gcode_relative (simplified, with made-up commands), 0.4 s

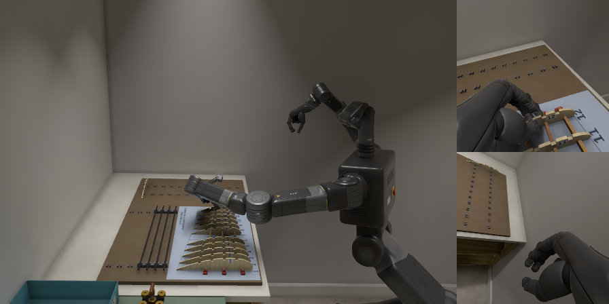R 431 -203 332, 0 0 -100, 100 0 0, 14, tips 15 32 125, 23 62 125, 7 61 125, -10 40 66, -22 40 59. L 605 228 43, -31 -37 -87, -59 80 -13, 0, tips 15 -41 124, 24 -55 126, 6 -55 125, -10 -43 56, -22 -42 51. Base. Camera -243 1615 820, 48 -82 -31, -86 -51 4

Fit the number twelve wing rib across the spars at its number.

T1 G91 G1 X0.0 Y0.0 Z0.0 A0.0 B0.0 C0.0 S14.5
T2 G91 G1 X-0.8 Y-0.2 Z-4.9 A1.2 B-2.2 C-0.4 S0.0
